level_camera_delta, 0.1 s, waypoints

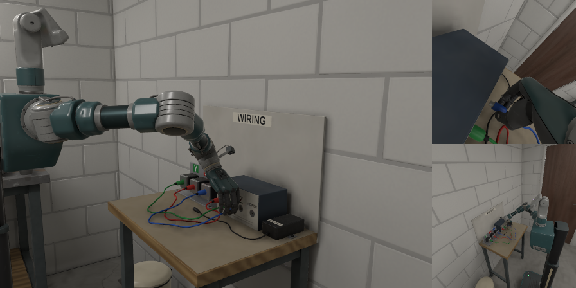R 51 400 1108, 9 99 7, 59 0 -81, 11, tips 16 32 125, 21 58 126, 4 58 125, -13 54 122, -27 53 109. Base. Camera 459, 0 16 99, 100 -1 0

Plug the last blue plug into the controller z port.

R511500508500501497489t500520494i499488496m501494498r500496499l500500500 B500500500
